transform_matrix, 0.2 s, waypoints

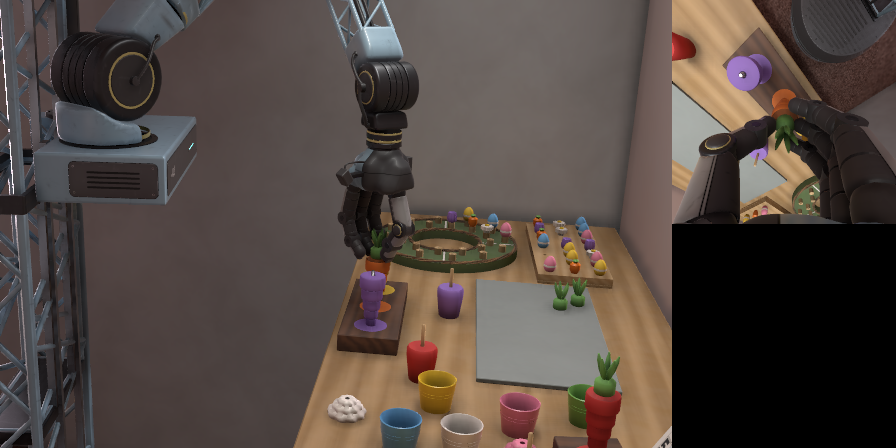R 520 -2 144, 0 0 -100, -64 77 0, 21, tips 0 -22 176, 30 14 176, 0 23 179, -30 15 176. Base. Camera 416 -1494 636, 2 96 -29, 100 -1 3
matrix: -0.765 -0.644 -0.001 0.520 -0.644 0.765 0.004 -0.002 -0.002 0.003 -1.000 0.144; gripper: 0.021; thumb: 0.000 -0.022 0.176; index: 0.030 0.014 0.176; middle: 0.000 0.023 0.179; ring: -0.030 0.015 0.176
base: 0.000 0.000 0.000

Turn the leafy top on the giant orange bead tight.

matrix: -0.692 -0.722 -0.001 0.520 -0.722 0.692 0.003 -0.001 -0.002 0.003 -1.000 0.146; gripper: 0.023; thumb: 0.000 -0.023 0.175; index: 0.030 0.015 0.176; middle: 0.000 0.024 0.178; ring: -0.030 0.016 0.176
